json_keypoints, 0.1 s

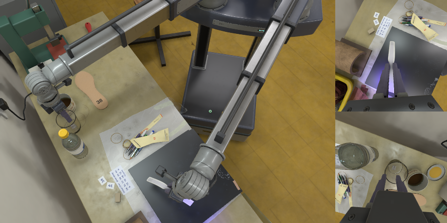R 659 -640 126, 1 3 -100, -51 -86 -3, 28. L 851 -188 137, -7 -29 -95, -97 23 0, 9. Camera 1017 -154 1077, -43 -10 -90, -20 98 -1
{"right": {"points": [657.9, -642.6, 245.6, 671.2, -619.0, 126.3, 646.8, -660.0, 125.0]}, "left": {"points": [859.4, -153.0, 251.6, 836.8, -185.0, 137.2, 865.0, -191.6, 137.2]}}

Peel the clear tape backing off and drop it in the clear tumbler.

{"right": {"points": [655.6, -599.3, 246.2, 672.6, -565.5, 129.9, 648.4, -606.2, 124.3]}, "left": {"points": [848.4, -141.9, 251.6, 825.7, -174.7, 137.5, 854.1, -181.4, 137.5]}}
